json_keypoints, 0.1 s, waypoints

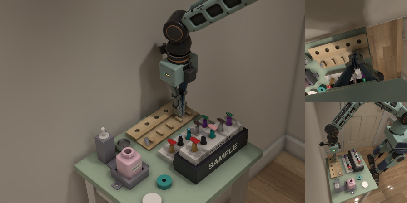R 610 191 32, 0 0 -100, 28 -96 0, 0. Base. Camera -366 782 990, 69 -36 -63, -49 -87 -4
{"arm": {"points": [609.8, 191.6, 151.6, 607.3, 200.8, 31.5, 612.9, 181.6, 31.6]}, "base": [0.0, 0.0, 0.000]}

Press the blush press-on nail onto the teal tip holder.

{"arm": {"points": [611.3, 187.8, 165.7, 602.0, 216.3, 45.7, 619.2, 158.9, 45.7]}, "base": [0.8, -0.2, 0.000]}
